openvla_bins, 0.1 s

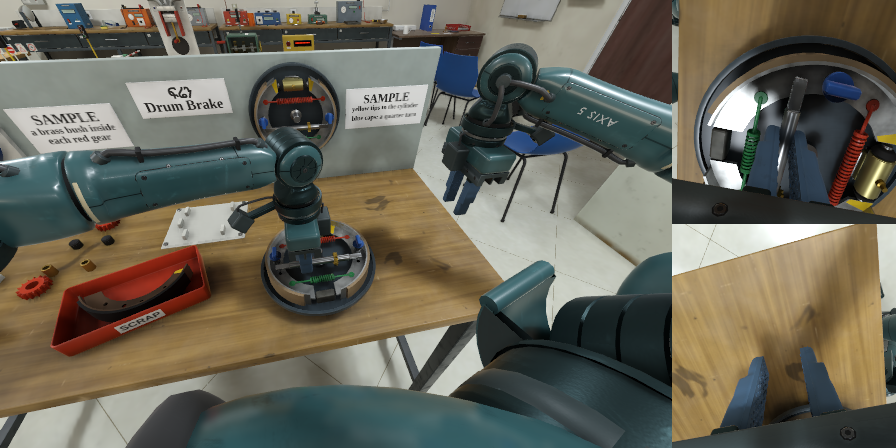R 222 -42 473, 0 73 68, 18 67 -72, 30. L -55 70 463, 0 74 68, -19 -66 72, 10. Base. Head -29 43. Camera 434, 0 -73 -68

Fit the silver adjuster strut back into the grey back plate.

128 128 128 128 128 128 69 128 128 128 128 128 128 0 128 128 128 128 128
